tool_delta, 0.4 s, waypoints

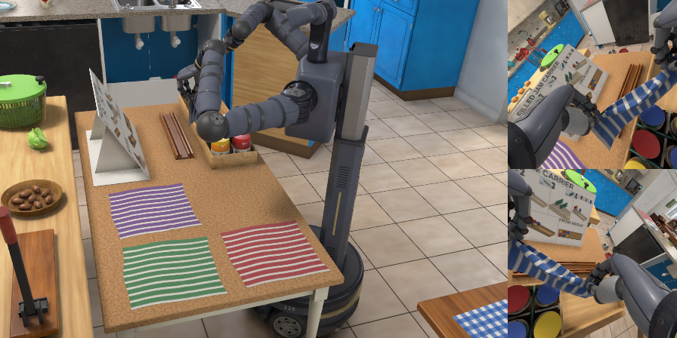R -124 787 1954, -3 100 -8, -96 -1 28, 0, tips 16 45 122, 21 58 125, 4 56 124, -12 52 121, -28 55 109. L -183 786 1783, 3 100 8, 93 0 -37, 0, tips 16 -42 123, 22 -53 125, 4 -52 124, -12 -47 122, -28 -49 109. Base. Camera 1035, 3 52 85, 100 -5 0

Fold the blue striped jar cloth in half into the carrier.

R501500500500500500500t501511495i499489496m500497499r500500500l500500500 L499501500500500500500t502485494i498511495m500504498r500500500l500499500 B500500471
